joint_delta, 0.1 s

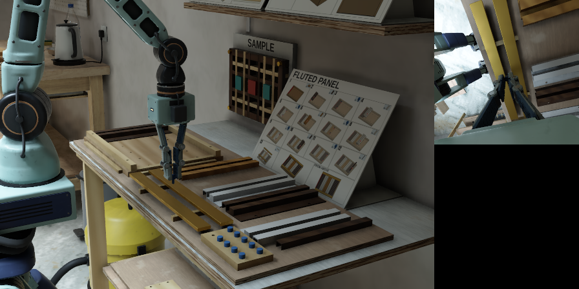R joints 20 5 8 134 -2 42 -101, 342 -75 952, 0 -1 -100, 100 -1 0, 10. Torso joints 340. Base. Camera -220 -1288 1418, 47 83 -29, 87 -49 0

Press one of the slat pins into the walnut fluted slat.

R444498540505505499592490
